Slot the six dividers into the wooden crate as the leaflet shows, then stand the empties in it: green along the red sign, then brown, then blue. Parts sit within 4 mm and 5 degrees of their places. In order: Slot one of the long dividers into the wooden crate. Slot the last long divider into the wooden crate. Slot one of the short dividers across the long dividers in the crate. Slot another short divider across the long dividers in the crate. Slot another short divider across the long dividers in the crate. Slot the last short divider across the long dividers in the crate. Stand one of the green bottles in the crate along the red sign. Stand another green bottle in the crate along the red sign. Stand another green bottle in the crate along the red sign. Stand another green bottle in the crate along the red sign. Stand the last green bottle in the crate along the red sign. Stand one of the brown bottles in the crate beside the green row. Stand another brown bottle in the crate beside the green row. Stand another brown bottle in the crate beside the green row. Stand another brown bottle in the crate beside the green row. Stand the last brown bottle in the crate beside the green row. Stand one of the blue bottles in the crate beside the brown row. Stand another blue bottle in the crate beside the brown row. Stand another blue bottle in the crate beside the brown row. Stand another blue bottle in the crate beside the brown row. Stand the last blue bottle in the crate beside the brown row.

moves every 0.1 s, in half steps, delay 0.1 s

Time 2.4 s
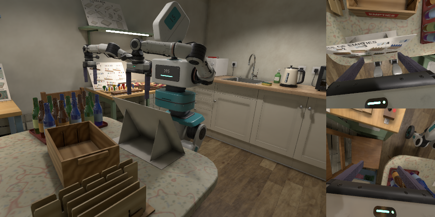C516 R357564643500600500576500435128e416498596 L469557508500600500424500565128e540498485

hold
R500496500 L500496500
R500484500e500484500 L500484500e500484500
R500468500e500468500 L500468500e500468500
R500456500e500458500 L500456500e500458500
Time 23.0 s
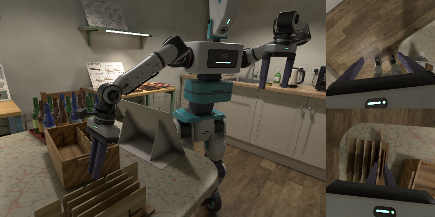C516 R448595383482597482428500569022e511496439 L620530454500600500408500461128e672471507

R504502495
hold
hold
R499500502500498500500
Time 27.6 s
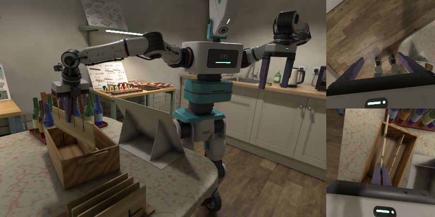C516 R403571446481597518569500573004e489492445 L620530454500600500408500461128e672471507

R476500534500524500500
R485502524500516500500
R491502513500508500500
R495502506499504502500
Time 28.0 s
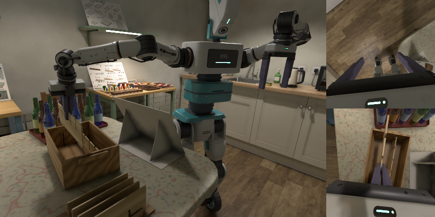C516 R399572452484597520578500563004e483494447 L620530454500600500408500461128e672471507

R497502503
R500500500500500500500
hold
hold
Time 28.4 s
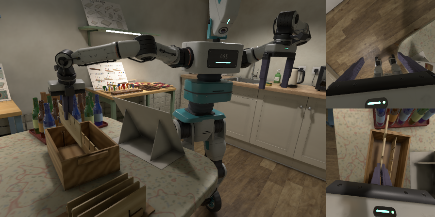C516 R399572452484597520578500562004e483494447 L620530453500600500408500461128e672471507

hold
R499518502
R500536503
R500540500
R500534500
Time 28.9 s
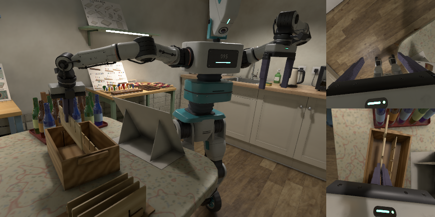C516 R399577453484597520578500562004e482497447 L620530454500600500408500461128e672471507

R500530500
R500528500
R500524500
R500518500
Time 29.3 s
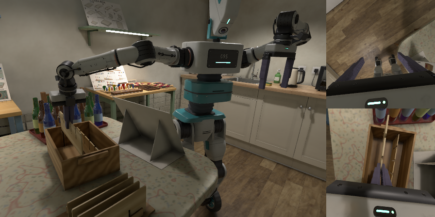C516 R399584453484597520578500562004e482500447 L620530454500600500408500461128e672471507

R500516500
R500514500
hold
hold
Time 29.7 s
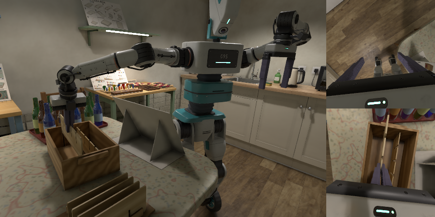C516 R398588453484597520578500562004e481501448 L620530454500600500408500461128e672471507

hold
hold
hold
R500522500
R500544500
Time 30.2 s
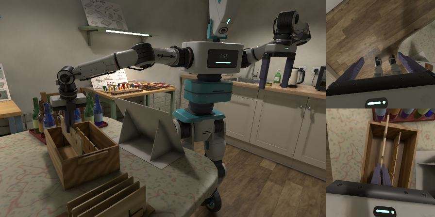C516 R399591453484597520578500562004e481502448 L621530454500600500408500461128e672471507

R500560500
R500564500
R500558500
R500546500
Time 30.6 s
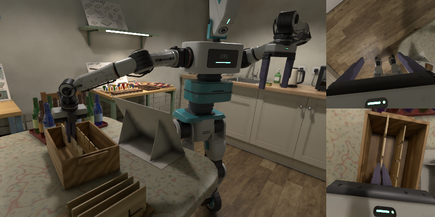C516 R399603453484597521578500562004e478510449 L620530453500600500408500461128e672471507

R500534500
R500524500500500500518
R500512500
hold
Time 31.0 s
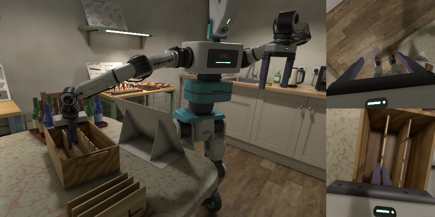C516 R399608453484596521578500562004e477513450 L620530454500600500408500461128e672471507

hold
hold
hold
hold
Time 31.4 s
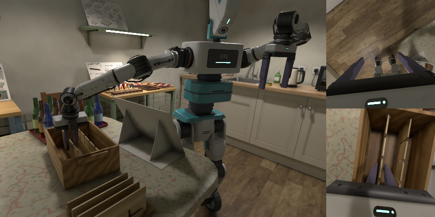C516 R399608453484596521578500562022e477513450 L620530454500600500408500461128e672471507

hold
R500470500
R501438498e512454489
R509422489500496500500
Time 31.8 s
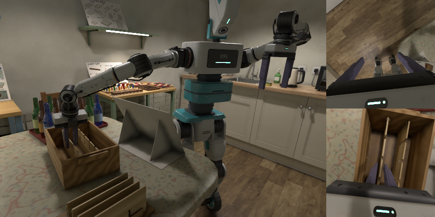C516 R399602452483597520578500562022e479508449 L620530453500600500408500461128e672471507

R516426479501488498500
R526454464501476498500
R533482452500466500500
R539496446502462501500
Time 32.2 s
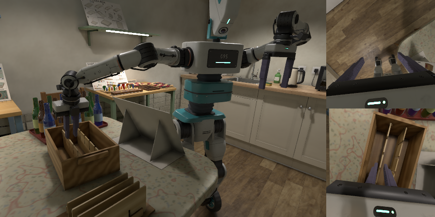C516 R404591445480597517567500575022e487500445 L620530454500600500408500461128e672471507

R541500443500462500500
R540500442500462500500
R540500442500464500500
R543500442501464498500
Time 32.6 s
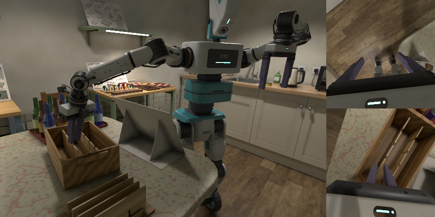C516 R414591431476596510539500592022e496497442 L620530454500600500408500461128e672471507

R541500443501462498500
R541500443500462500500
R541502443500462500500
R543500442500462500500
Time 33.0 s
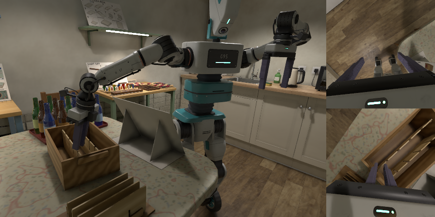C516 R422591420474596504515500599022e504494440 L620530454500600500408500461128e672471507

R543500442498462499500
R543502442498462499500
R543504442500462500500
R543504442500464500500
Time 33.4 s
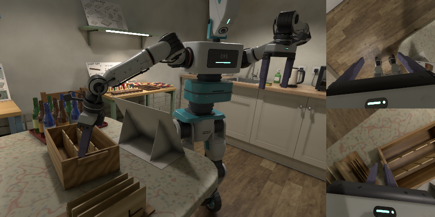C516 R432591407474597496485500599022e509492439 L620530454500600500408500461128e672471507

R543506442500464500500
R541508443500462500500e506494500
R543508442498462499500e504494501
R543506442498462499500
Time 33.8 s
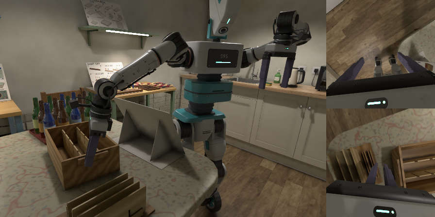C516 R441593394476597489458500591022e511492439 L620530454500600500408500461128e672471507

R544508443500462500500
R543508444500464500500
R539508449498466499500
R530508460498472499500
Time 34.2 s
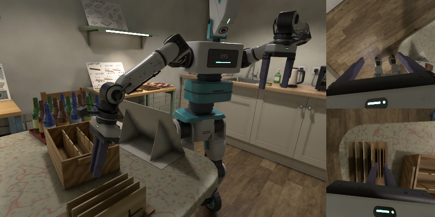C516 R451594382480597483434500575022e512494439 L620530454500600500408500461128e672471507

R522506471500480500500
R516506482500488500500
R506504490
R500502497
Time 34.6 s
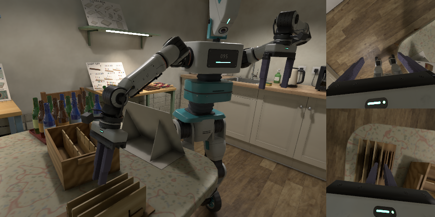C516 R454596378482597482427500568022e512496439 L620530453500600500408500461128e672471507

hold
hold
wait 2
R500526497
R500550497
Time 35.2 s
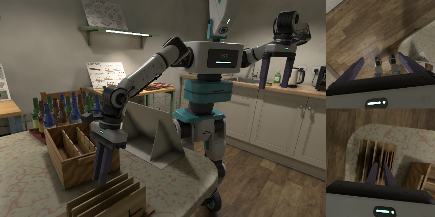C516 R454596377482597481427500568022e512498439 L620530454500600500408500461128e672471507

R498558499e497550497
R500548500498502499478e504550501
R500528500
R501512498
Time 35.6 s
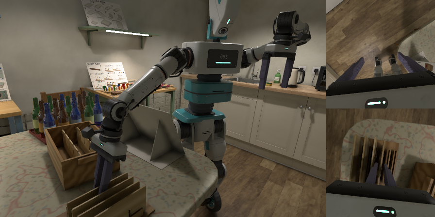C516 R454607377482597481428500569022e511508438 L620530453500600500408500461128e672471507

hold
hold
hold
hold
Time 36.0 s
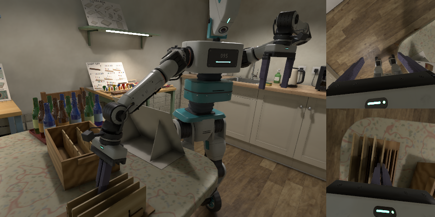C516 R454608377482597481428500569004e511508439 L620530454500600500408500461128e673471507

hold
R500470500
R500438500
R498414506
R491406516
